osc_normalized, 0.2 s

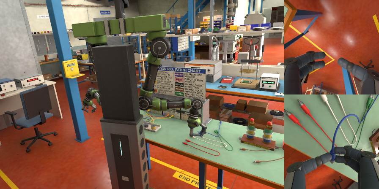R 109 -458 99, 13 -35 -93, 57 -74 36, 4, tips 0 -8 126, 12 13 130, -12 12 131. L 302 560 113, 25 11 -96, -42 91 0, 27, tips 0 22 130, 12 -22 131, -12 -21 131. Base. Camera -1106 -548 838, 88 35 -33, 34 -94 -9

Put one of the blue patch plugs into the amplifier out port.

[0.146, 0.014, 0.018, 0.026, 0.040, 0.416, 0.99, 0.000, -0.005, 0.006, 0.000, 0.009, 0.007, 0.000, 0.000, 0.000, 0.000, 0.000, 0.000, 0.000, 0.000, 0.000, 0.58, 0.000, 0.000, 0.000, 0.000, 0.000, 0.000, 0.000, 0.000, 0.000, 0.000, 0.000, 0.000]
